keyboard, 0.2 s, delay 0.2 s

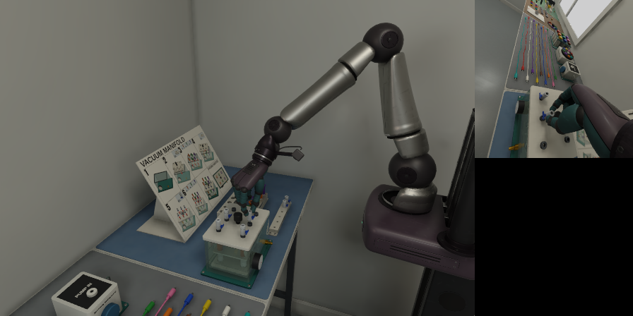R 28 467 734, -1 100 -2, -77 -2 -64, 1, tips 15 36 124, 16 59 126, 7 45 63, -10 42 56, -22 42 51. Base. Camera 643, 0 39 92, 100 1 0

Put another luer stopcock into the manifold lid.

> d1 f2 w1 k2 q2 j1 x1
